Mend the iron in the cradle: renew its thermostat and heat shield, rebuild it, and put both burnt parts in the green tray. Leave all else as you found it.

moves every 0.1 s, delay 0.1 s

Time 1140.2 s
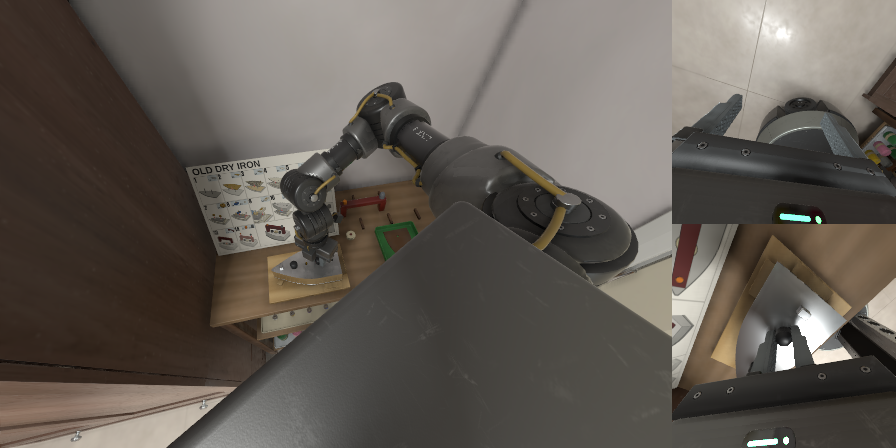C555 R487666331500600500587500450031e527570368 L431763139500600500468500595110e442644182 E460555

hold
hold
hold
R500492501500501500500
R501483501500503500516
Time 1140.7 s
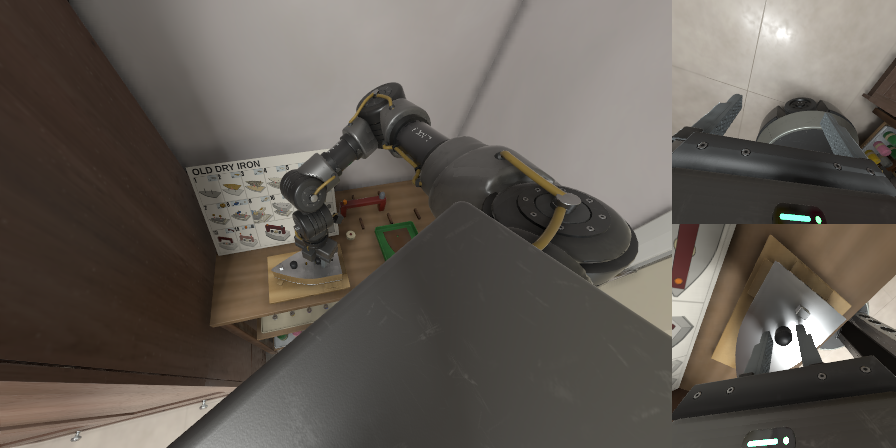C555 R487665331500600500586500449033e527570368 L431763139500600500468500595110e442644182 E460555

R505478506500506500500
R512479513500509500500
R522485527500512500500e537482509
R532491539500514500500e552485508
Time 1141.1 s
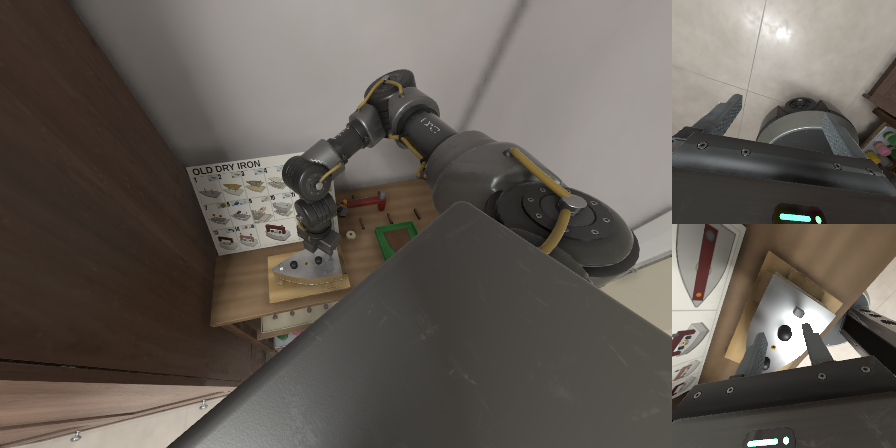C555 R492657336500600500580500440049e534563371 L432763139500600500468500595110e442644182 E460555

R539500548500515500500e562490505
R541507550500515500500e561497500
R538514547500514500500e553501497
R532519539500512500500e541506495
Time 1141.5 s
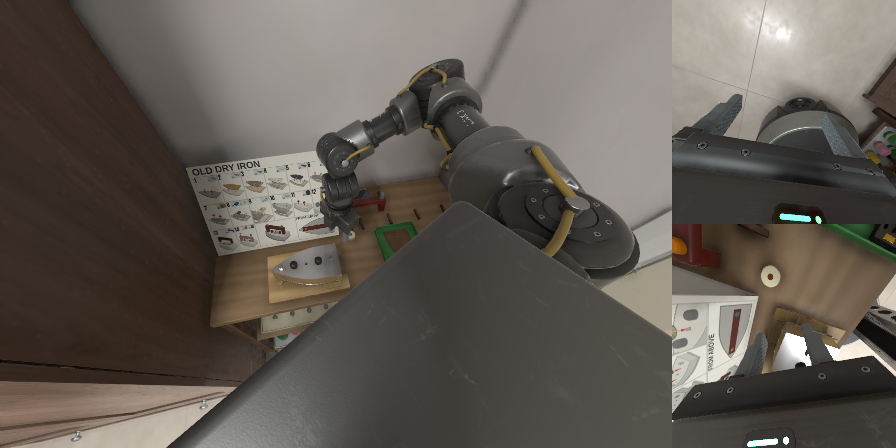C555 R506659354500600500566500425049e557561371 L431763139500600500468500595110e442644182 E460555

R523522530500508500500e526509495
R516523521500505500500e514510496
R509520512e506508498
R504516505
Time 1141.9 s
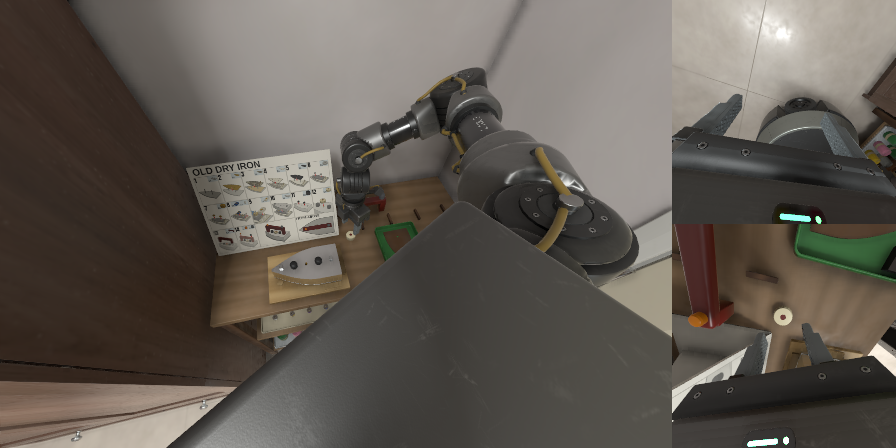C555 R514668364500600499560500420049e564565370 L431763139500600500468500595110e442644182 E460555

R501509500
hold
hold
hold
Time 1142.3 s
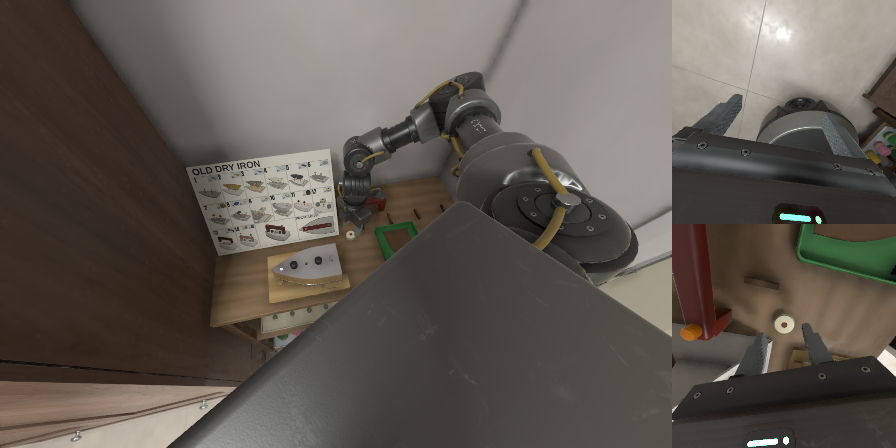C555 R514670364500600500560500420049e564566370 L431763139500600500468500595110e442644182 E460555

hold
R498508500
R498516499
R499522498
R500523499
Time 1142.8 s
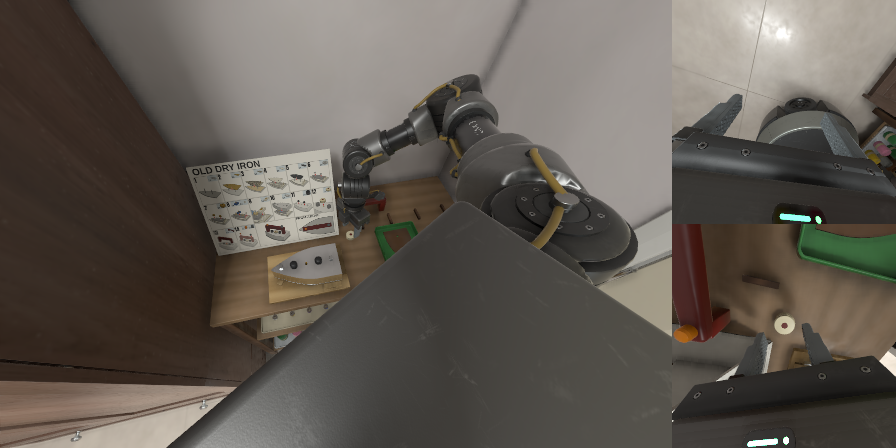C555 R514674364500600500560500420049e563569369 L431763139500600500468500595110e442644182 E460555

R500519500
R499514500
hold
hold
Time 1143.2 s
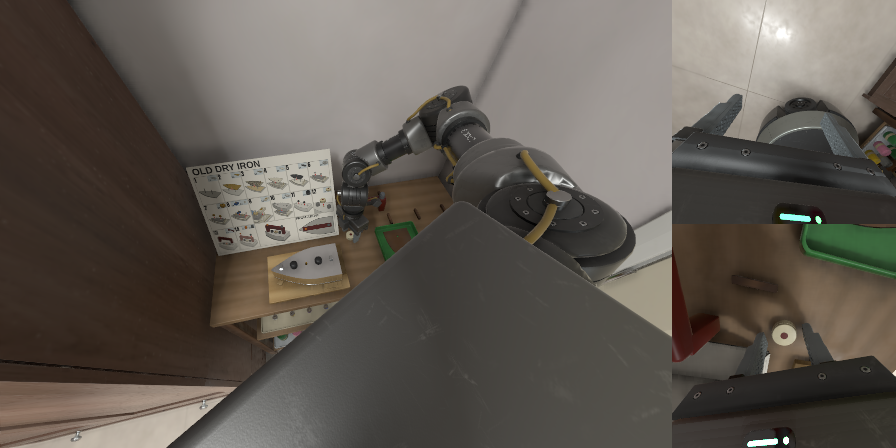C555 R514681363500600500560500420049e561573369 L431763139500600500468500595110e442644182 E460555

R500500500
R500500500501501500471
hold
R500500500500500500500
hold
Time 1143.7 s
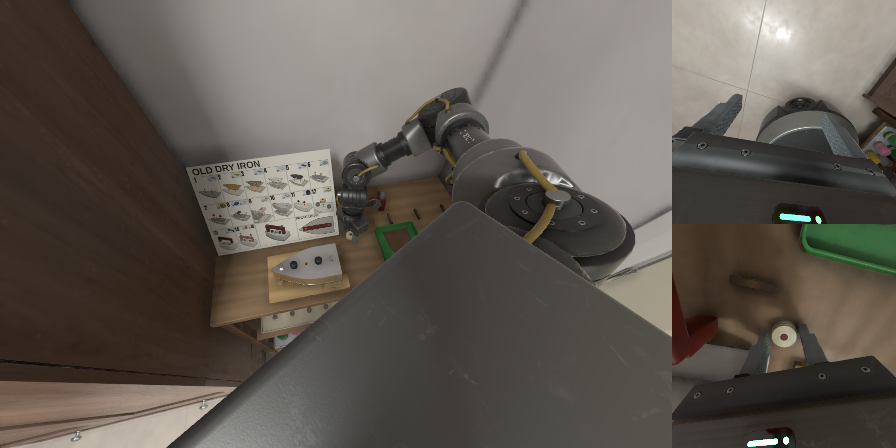C555 R514681363500600500559500419033e561573369 L431763139500600500468500595110e442644182 E460555

hold
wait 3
R500491500500501500500
R499481499500503500500
R495468495500506500500
